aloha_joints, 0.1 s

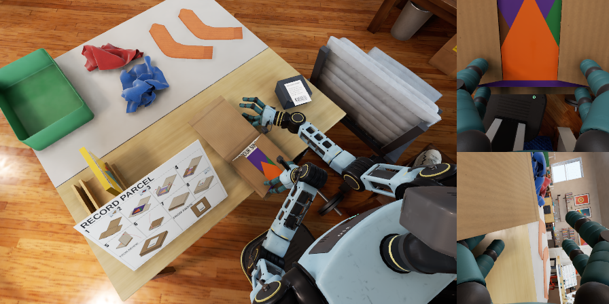R joints 21 4 -7 60 97 -33 -84, 663 -96 863, 78 61 -12, 22 -9 97, 70, tips 19 -43 130, 19 43 131, -19 44 131, -19 -43 131. L joints 11 -6 -60 102 -15 -105 157, 353 -59 833, 37 7 -93, 21 -98 1, 99, tips 19 59 132, 19 -56 132, -19 -60 131, -19 61 131. Torso joints 721. Base. Camera 210 275 1789, 33 -21 -92, -53 -85 1
[0.186, -0.105, -1.046, 1.783, -0.265, -1.831, 2.749, 0.89, 0.019, 0.059, 0.132, 0.019, -0.056, 0.132, -0.019, -0.060, 0.131, -0.019, 0.061, 0.131, 0.368, 0.066, -0.126, 1.056, 1.700, -0.583, -1.469, 0.63, 0.019, -0.043, 0.130, 0.019, 0.043, 0.131, -0.019, 0.044, 0.131, -0.019, -0.043, 0.131, 0.721, 0.000, 0.000, 0.000]

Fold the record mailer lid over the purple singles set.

[0.174, -0.098, -1.013, 1.783, -0.266, -1.803, 2.671, 0.75, 0.018, 0.055, 0.133, 0.019, -0.056, 0.132, -0.019, -0.059, 0.132, -0.019, 0.060, 0.132, 0.356, 0.066, -0.114, 1.073, 1.693, -0.545, -1.458, 0.63, 0.019, -0.043, 0.130, 0.019, 0.043, 0.131, -0.019, 0.043, 0.131, -0.019, -0.043, 0.131, 0.720, 0.000, 0.000, 0.000]
